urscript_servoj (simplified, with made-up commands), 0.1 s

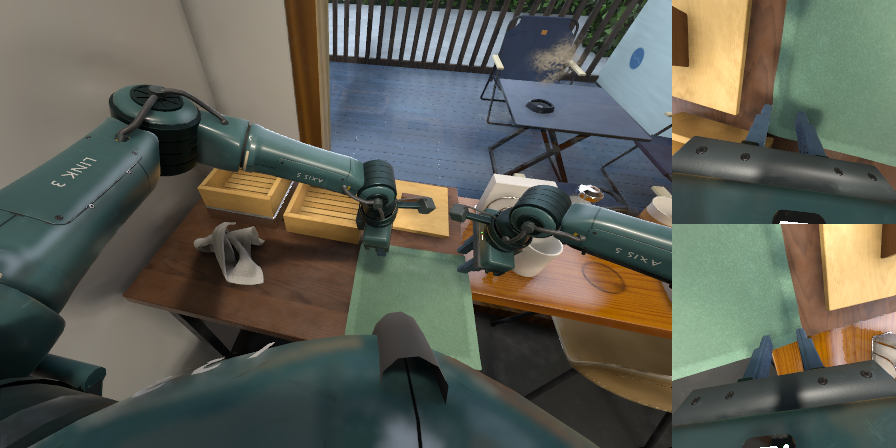R joints 71 50 -91 103 -112 64 -33, 483 -189 47, 22 16 -96, 98 -2 22, 34. L joints 88 13 -112 87 -102 56 -14, 491 -14 47, 20 -16 -97, -98 4 -21, 34. Torso joints 410. Base. Head 11 49. Camera 106 16 535, 65 13 -75, 20 -98 0
right: servoj([1.2408, 0.8643, -1.5840, 1.8024, -1.9484, 1.1087, -0.5677])
right: rq_move(175)
left: servoj([1.5273, 0.2281, -1.9525, 1.5151, -1.7787, 0.9697, -0.2358])
left: rq_move(175)
set_torso([0.410])
set_base([0.000, 0.000, 0.0000])
set_head([0.1995, 0.8490])

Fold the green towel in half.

right: servoj([1.2583, 0.9391, -1.5762, 1.9785, -1.9448, 1.1837, -0.4780])
left: servoj([1.5836, 0.2917, -1.9513, 1.7234, -1.8055, 1.0155, -0.1013])
set_head([0.2012, 0.8482])
